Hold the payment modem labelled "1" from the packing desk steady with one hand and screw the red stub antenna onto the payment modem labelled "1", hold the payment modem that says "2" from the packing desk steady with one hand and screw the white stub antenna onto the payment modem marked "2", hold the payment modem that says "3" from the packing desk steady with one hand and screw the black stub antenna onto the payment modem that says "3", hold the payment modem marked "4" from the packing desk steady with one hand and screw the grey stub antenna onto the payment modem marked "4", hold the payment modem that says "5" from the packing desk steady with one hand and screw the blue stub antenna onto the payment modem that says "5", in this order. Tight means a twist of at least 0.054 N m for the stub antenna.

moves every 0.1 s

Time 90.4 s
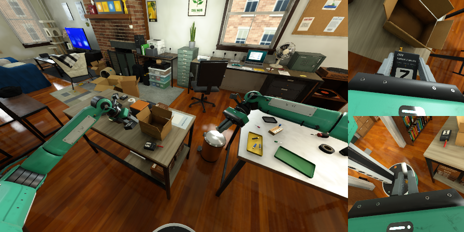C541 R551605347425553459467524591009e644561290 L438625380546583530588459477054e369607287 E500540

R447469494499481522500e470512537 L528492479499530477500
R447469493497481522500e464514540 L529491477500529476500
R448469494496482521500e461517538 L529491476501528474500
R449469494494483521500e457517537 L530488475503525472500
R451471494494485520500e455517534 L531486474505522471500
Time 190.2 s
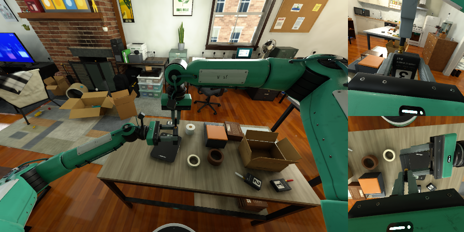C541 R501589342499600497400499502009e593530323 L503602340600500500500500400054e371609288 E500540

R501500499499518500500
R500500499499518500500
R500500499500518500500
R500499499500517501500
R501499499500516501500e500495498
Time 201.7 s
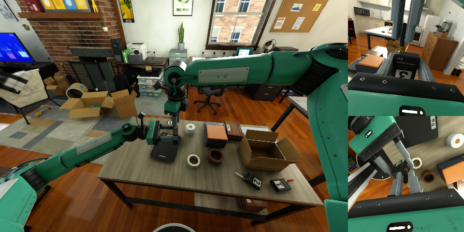C541 R501590343499600500530500595016e592525321 L503602340600501500500500400054e371608289 E500540

R501499499500440500500
R501499499500440500500
R501500498500439500500e500513504
R501499499500439500500
R500499499500440500500
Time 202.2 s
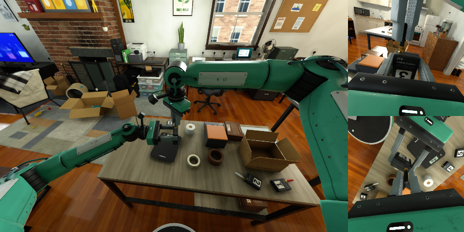C541 R501590343500600500435500576016e593532323 L503602340600501500500500400054e371609289 E500540

R501499499500440500500
R501500499500440499500e500510503
R501500499500440499500
R500499498500440500500
R500499498500439500500
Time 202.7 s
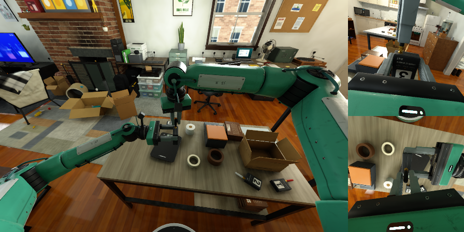C541 R501590343500600500407500464016e593539325 L503602340600501500500501400054e371609289 E500540

R501499499500444499500e499508502
R501500499500460499500
R501499499500476500500
R501499499500483500500
R501499499500485500500
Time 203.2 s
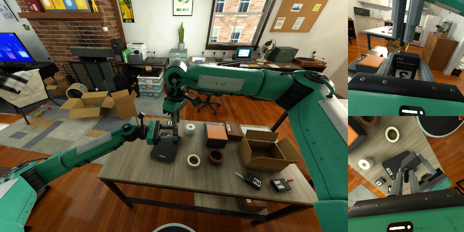C541 R501590343500600501450501414016e593541326 L503602340600501500500500400054e371608289 E500540

R500499499500485500500
R500499499500485500500
R500499498500485500500e497518504
R501499498500487500500e493546508
R501500499
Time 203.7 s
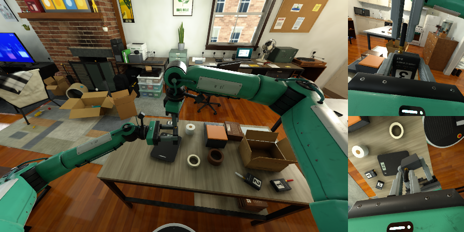C541 R501590343500600500475500403016e592551328 L503602340600501500500501400054e371609289 E500540

Re497516502
R501499499501500500500
hold
R501499499500500500497
R501499499
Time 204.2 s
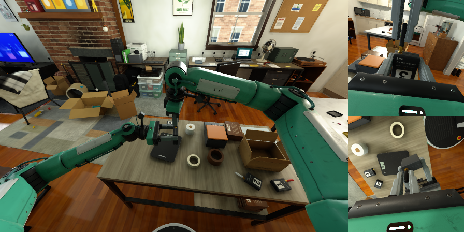C541 R501590343500600501476501403014e591555328 L503602340600501500500501400054e371608289 E500540

R501499499500500500497
hold
R501499499501500500497
hold
R500499499500507500500e499493500
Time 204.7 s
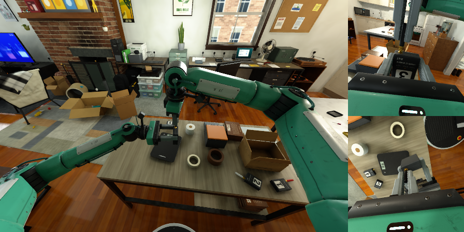C541 R501590343500600501477501403009e591555328 L503602340600501500500501400054e371608289 E500540

R500499499500530500500e502482498
R501499499501551500500
R501499499501559500500 L501499498500500500500
R501499499500560501500
R501499499500560501500
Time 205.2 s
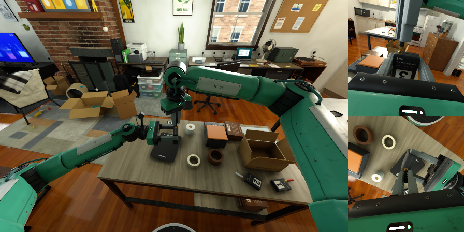C541 R501590343500600500412500453009e592549327 L503602340600500501501500400054e371609289 E500540

R501499499501560500500e500492499
R501499499501560500500
R501499499501560500500
R501499499501560500500
R501499499501561500500e499492499
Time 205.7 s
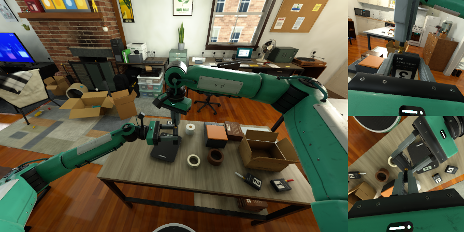C541 R501590343500600500419500559009e592545326 L503602340600500500500500400054e371609288 E500540

R501500499500561500500
R501499499500561500500
R501499499500560500500e499489498
R501499499501560500500
R501499499500560499500
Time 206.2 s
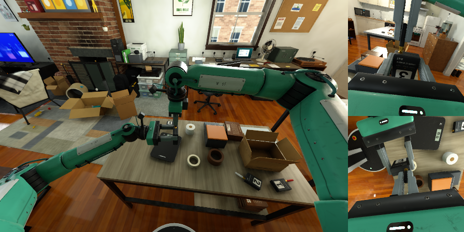C541 R501590343499600500507500600009e593540325 L503602340600500500500500400054e371609288 E500540

R501499499500561500500
R500499499500561500500
R501499499500560500500
R501499499500560500500e498487497
R501499499500560500500
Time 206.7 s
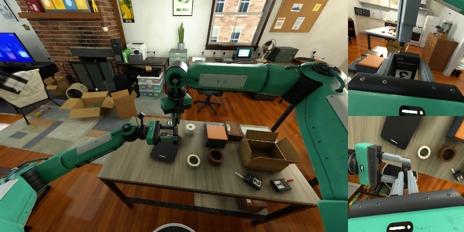C541 R501590343499600500596501526009e593534324 L503602340600500501501500400054e371609289 E500540

R501499499500560500500
R501499499500561500500
R501499499500561500500
R501499499500560500500
R501499499500560500500e495484496
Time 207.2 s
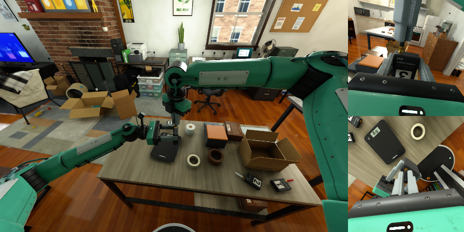C541 R501590343499600501566501425009e593528322 L503602340600500500500500400054e371609289 E500540

R501499499500555500500
R501499499500540500500
R501499499500526500500
R501499499500519499500
R500499498500517499500e491477492
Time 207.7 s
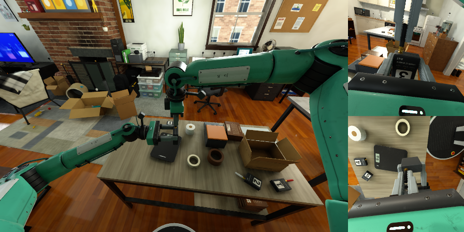C541 R501590343499600501503501400009e591522320 L503602340600500500500500400054e371609289 E500540

R500499497500517500500e478443477
R500498497500518500500e465426465
R501497498500514500500e468446471
hold
R502500501500501499500
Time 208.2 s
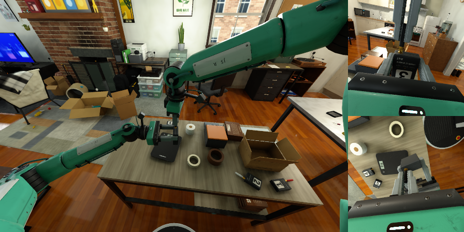C540 R501590343499600501478501403009e581497308 L503601340600500500500500400054e372609289 E500540

R503500501500500499500
R502499499500500499507
hold
hold
R500499499500484500500
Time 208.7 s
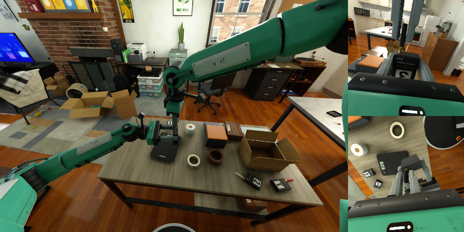C541 R501590343500600501477501403016e580497308 L503602340600500500500500400054e371609289 E500540

R501500499500460500500
R502500499500445500500
R502499499500440500500
R501499499500440500500e510521512
R500500499500440500500
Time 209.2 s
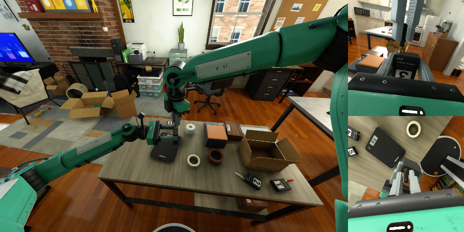C541 R501590343500600501557501418016e586507313 L503602340600501500500500400054e371609289 E500540

R500500498500440500500
R501499499500440500500
R501499499500440500500e506519508
R501500499500439500500
R500500498500439500500
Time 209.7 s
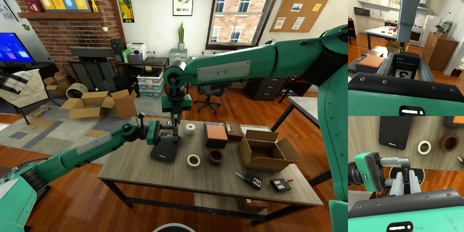C541 R501590343499600500599501515016e590517318 L503602340600501500500500400054e371609289 E500540

R500499499500440500500
R501499499500440500500e503516506
R501499499500440500500
R501499498500440500500
R501499498500439500500e502515505
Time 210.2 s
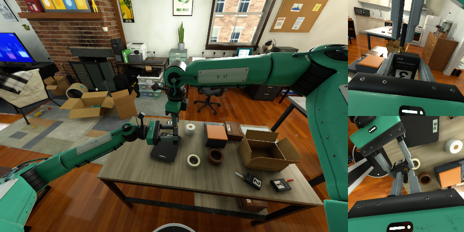C541 R501590343500600500519500598016e592526322 L503602340600501500500500400054e371609289 E500540

R501500499500439500500
R500499499500440500500
R501500499500440500500e500515505
R501499499500440500500
R501499499500440499500
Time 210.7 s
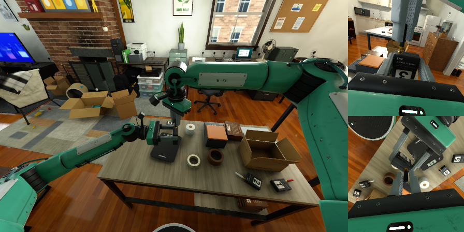C541 R501590343500600500420500560016e593533324 L503602340600501500500500400054e371609289 E500540

R501499499500439499500e499510503
R500499499500440500500
R500500499500440500500
R501500498500439499500
R501499498500440499500e499508502
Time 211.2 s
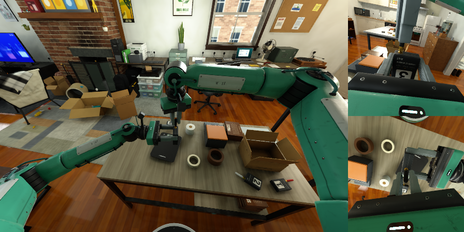C541 R501590343500600501411500454016e593539325 L503602340600501500500500400054e371609289 E500540

R500499499500451500500
R501499499500469500500
R501499499500481500500
R501499499500485500500
R501499499500485500500
